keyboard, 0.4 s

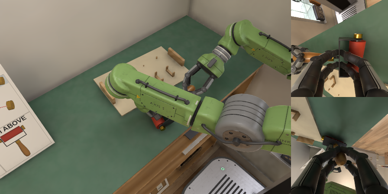R 157 614 491, -64 60 -49, 72 23 -65, 0, tips 20 -3 146, 18 7 147, -18 5 146, -18 -5 147. L 74 660 454, 51 83 24, -77 56 -31, 0, tips 18 5 146, 18 -7 146, -18 -6 146, -18 6 146. Base. Camera 712, 1 80 60, 100 -1 0

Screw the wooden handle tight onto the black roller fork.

R> a2 f2 s1 k2 e1 l1
